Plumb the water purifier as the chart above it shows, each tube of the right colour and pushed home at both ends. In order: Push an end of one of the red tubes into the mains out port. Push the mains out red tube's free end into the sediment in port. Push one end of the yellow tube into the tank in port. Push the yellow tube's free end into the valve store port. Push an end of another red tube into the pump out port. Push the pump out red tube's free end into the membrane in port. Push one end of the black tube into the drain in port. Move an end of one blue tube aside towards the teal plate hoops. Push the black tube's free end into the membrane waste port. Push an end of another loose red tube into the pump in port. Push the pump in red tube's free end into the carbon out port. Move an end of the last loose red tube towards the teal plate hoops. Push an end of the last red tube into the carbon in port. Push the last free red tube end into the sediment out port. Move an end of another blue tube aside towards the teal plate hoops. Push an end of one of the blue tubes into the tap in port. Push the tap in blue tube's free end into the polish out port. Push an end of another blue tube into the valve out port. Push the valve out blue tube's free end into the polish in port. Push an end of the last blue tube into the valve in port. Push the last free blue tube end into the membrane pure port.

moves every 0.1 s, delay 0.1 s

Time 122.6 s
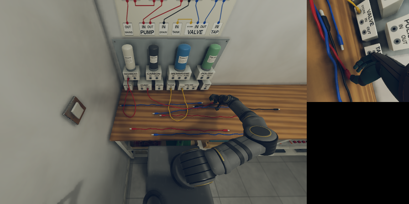C552 R627668386534592518463495593014t513527603i519553604m505553604e603598283 E500552

R496510502493500497500t502518493i499491498m499491497
R497510504t499497501i500502501m500502501
R497508507499497500500
R496505510501496500500t499485505
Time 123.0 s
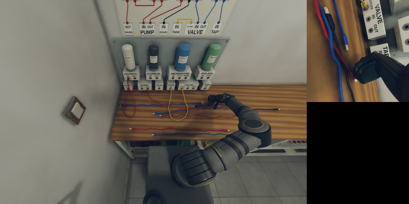C552 R626671386537592511463504593004t513534602i519550604m505550604e600595289 E500552

R497504509504496502500t500490502
R499505504508498504500t501494501
R501508500512499506500
R502509499514499506500t502500500
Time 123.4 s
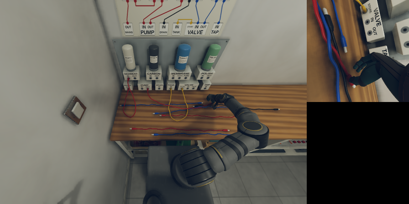C552 R625672389534592518459497591023t511519605i520555605m505555605e601599289 E500552

R502510500513499506500t503502500
R501505500510500504500t502504500
R500503499506500503500t503505500
Rt503506500
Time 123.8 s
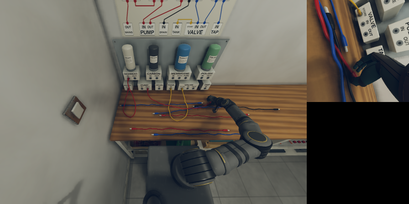C552 R625673389528591531460482590023t510520605i520555605m505555605e605607282 E500552

Rt504505500
Rt504505500
Rt505505499
hold
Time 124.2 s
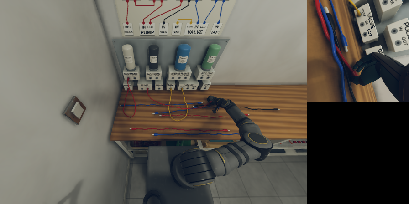C552 R626674389527591532460480589019t511523605i520555605m505555605e605608281 E500552

Rt503507500i500495500m500496500
Rt502505500m500495500
Ri500494500m500495500
Rt502499500i500494500m500500499
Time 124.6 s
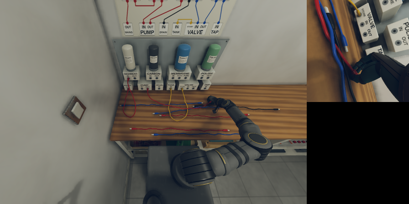C552 R626674389527591532460480589013t511527605i520551606m505552606e605608281 E500552

Rt502508498i500497499m500497499
Rt503516495i499494497m500493497
R500503501t504524491i498491496m499490496
hold
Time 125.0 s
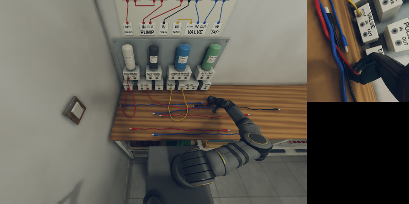C552 R625674389527591532460480589010t511528604i520549605m506551605e605609281 E500552

Rt505522491i498490496m499490495
Rm500489495
Rt505521492
hold
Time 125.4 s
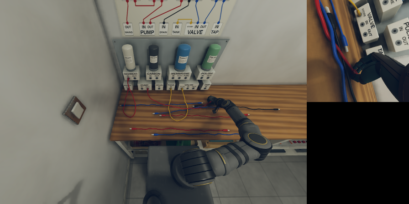C552 R625674389527591533460480589009t511529604i520550605m506551605e605609281 E500552

hold
R496491501500499500500
R492479501500497499500
R484468502499491498500t504518493i498491496m499491496
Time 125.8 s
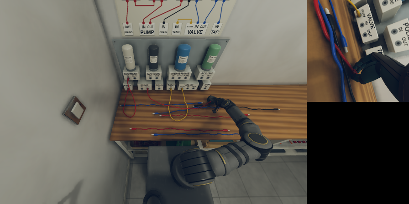C552 R625672389527591533459480589009t512529604i520550605m506551605e605608280 E500552

R475465502498485498500t503515495i498492497m499493497
R469464503498480497500
R468464503498478497500t502515495
R467465503498478497500m499494498
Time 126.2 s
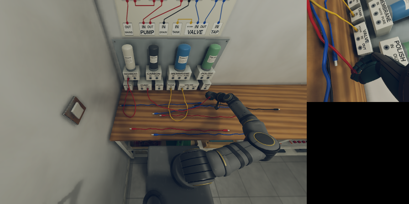C552 R615659389524590536442484580010t513528604i520550605m506550605e605603279 E500552

R466465503498478497500t502517494
R463465503498478496500t502519493i499490497m499493497
R459466503498478496500t502521492i499489496m500492496
R453468504498478497500t502522491m500491496
